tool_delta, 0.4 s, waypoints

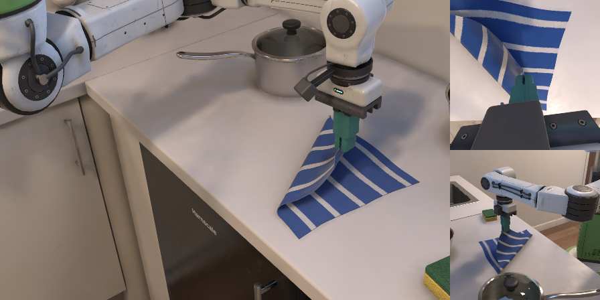R 161 558 808, 0 100 0, 69 0 -72, 2. Camera 644, -4 57 82, 100 8 0

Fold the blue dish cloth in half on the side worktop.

R480550500500500535499
